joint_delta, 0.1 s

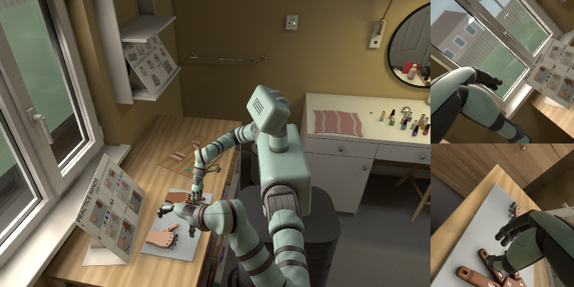R joints 29 51 -37 127 82 -78 14, 361 -117 861, 0 0 -100, 36 93 0, 27, tips 13 20 104, 18 59 105, 4 59 105. L joints -3 83 62 123 131 -90 37, 355 363 1250, 38 -18 -91, -82 38 -42, 81, tips 13 10 103, 18 -89 104, 3 -90 105. Torso joints 252. Base. Camera 208 946 1930, 5 -82 -58, -100 -4 -3

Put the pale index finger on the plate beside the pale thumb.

R449524531535445501583501t500500500i500500500m500500500 L500498498502497501499500t500500500i500500500 T501
